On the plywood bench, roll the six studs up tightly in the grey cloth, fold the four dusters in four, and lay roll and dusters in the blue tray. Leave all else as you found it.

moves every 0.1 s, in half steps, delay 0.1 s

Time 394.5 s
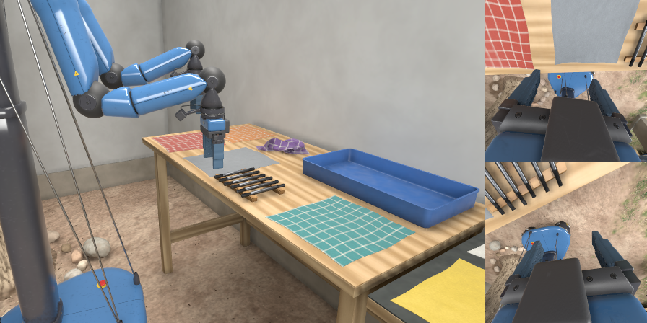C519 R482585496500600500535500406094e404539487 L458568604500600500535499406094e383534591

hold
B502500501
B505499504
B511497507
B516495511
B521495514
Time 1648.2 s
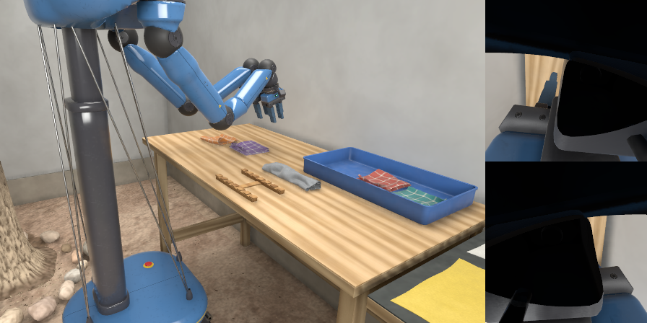C519 R543584637524595518577470557034e483568574 L528584658528595514424531443034e445567633

R503506492496486500505 L480510504494484496505
R503506492494482501500 L474512505492480497500
R503508492494480501507 L472514506489480496500
R503510492494478501500 L472514506488478497500
R503510492493478499500 L469516505488476497504
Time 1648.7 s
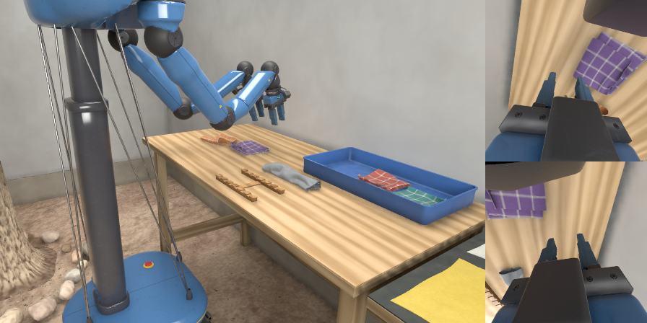C519 R544586635521596517566473570041e484568573 L522587659529595511436528428039e439572634

R503510492493476499500 L470516502488474497500
R503510492494474501504 L470518502488472497500
R501510493494474501500 L472518501488474497500
R501510493494476501500 L476516500488474499500
R500512496494476501500 L477516497489474500500
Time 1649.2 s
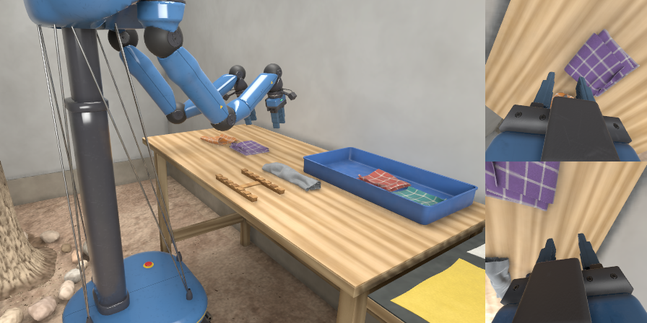C519 R544589633518597515548478585045e485568572 L514592660530595507457520412043e432577634

R498510496494476501500 L480514494491476500503
R498510496494474501500 L481516491491476500500
R497510499494474501500 L484514489491474500500
R495510502493474499500 L484516489490472502500
R491512504493470499500 L484516489489472505503
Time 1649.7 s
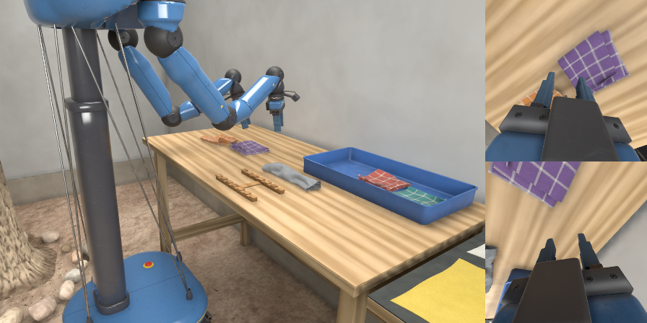C519 R544592632514598513526484595045e486568572 L509596658528596506480511403046e427580633

R491514504492468501500 L482516488489472505500
R491512504492468501500 L482518488489472505500
R489512505492468501500 L482518488489470505500
R487512506492468501500 L482516488489470505500
R486512508494468501500 L484516488489470505500
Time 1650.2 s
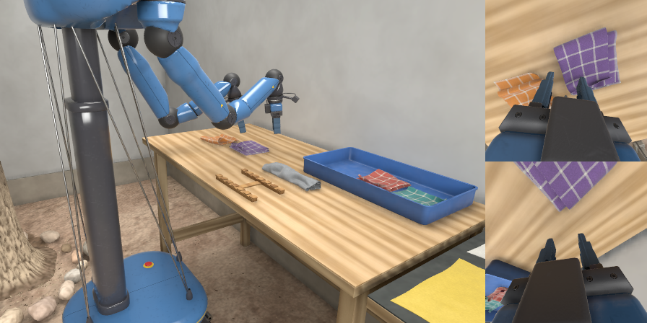C519 R541596634510599509495492600045e486567574 L504601655522597502508501400046e424581631

R486512508495468502500 L484518489490470507500
R488512507495468502500 L484516489492472506500
R488512507495470502500 L484514489492472506500
R488510507495472502500 L485514491492474508500
R488510507495472502500 L487514490492476508500
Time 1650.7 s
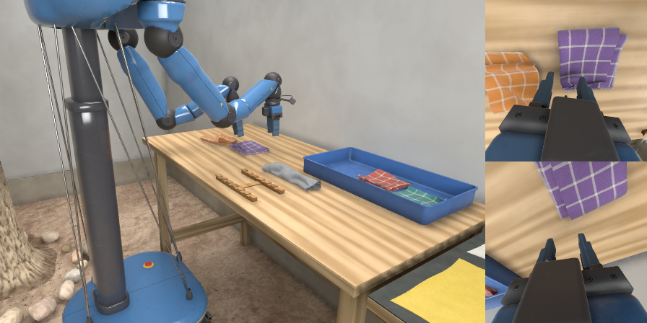C519 R538599636506600505466497594045e485566575 L500606652516599499536493407046e422583630

R488508507496476502500 L490512491493478505500
R490508507496480502500 L490510493493482505500
R491506504496482502500 L491508495495486504500
R493504503498486501500 L494504496497488503500
R495502502498492501500 L497502497
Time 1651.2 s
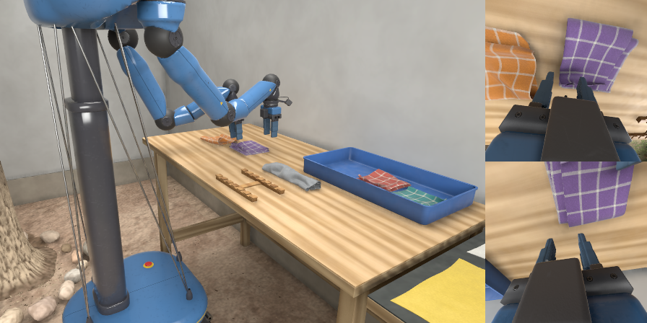C519 R535602638503600502447500585045e485565577 L497609650512599496552490415046e421583630

R498502501
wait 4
R499498498 L499500498
hold
L499500498
hold
hold
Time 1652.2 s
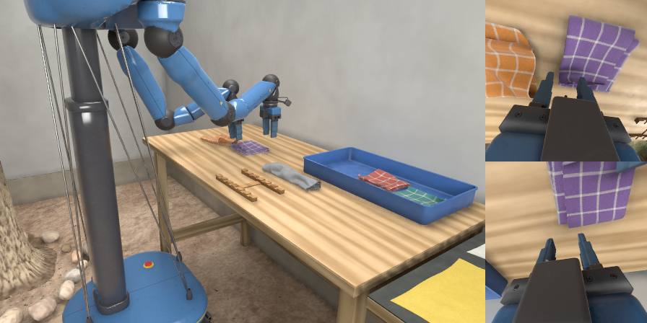C519 R535602638503600502445500584045e484565577 L497609649511599496554490416046e420583630

L499504498499498503500
L499510498497500503500
L501516497497500503500
L501520497498500505500
L498520496498500505500
L498520496497500503500
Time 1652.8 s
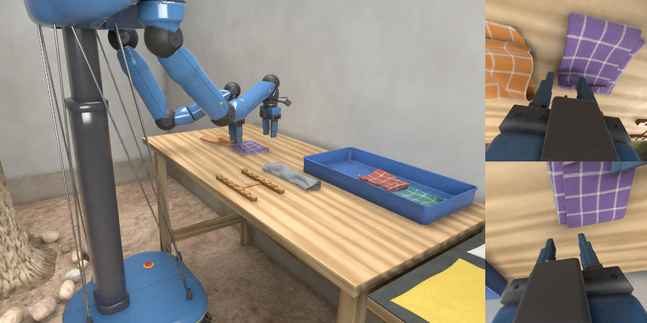C519 R535602638503600502445500584045e484565577 L497613649508600494554491416046e421583630

L499520498497500503500
L500516500
L500512500
L499510498
L499508498
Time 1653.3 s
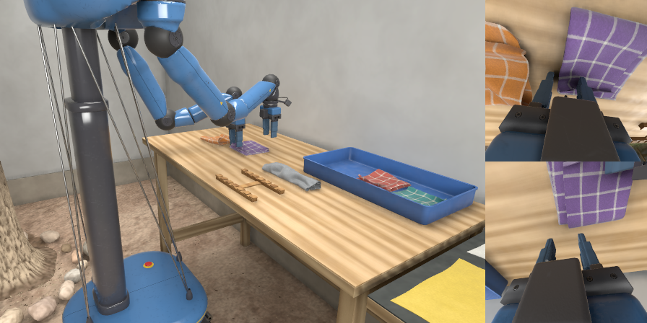C519 R535602638503600502445500584045e484565577 L497618648505600492554491417046e421583630

L500506500
hold
hold
hold
L501502497497500499494
L503502497497500497489
